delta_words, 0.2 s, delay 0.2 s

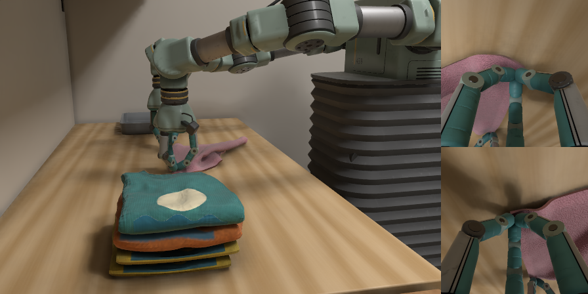R -155 265 1122, 2 99 -10, 85 -7 -52, 1, tips 0 -9 147, 7 4 147, -8 4 147. L -103 270 905, -2 99 11, -51 8 -86, 1, tips 0 8 143, 7 -2 143, -9 -3 143. Base. Camera 289, 0 24 97, 100 0 0

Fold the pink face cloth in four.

R right 2 up 13 near 1 open 18t500489500i510506500m491506500 L right 1 up 11 away 2 tipaway 0 open 15t500483488i477512481m525513480 B500500500
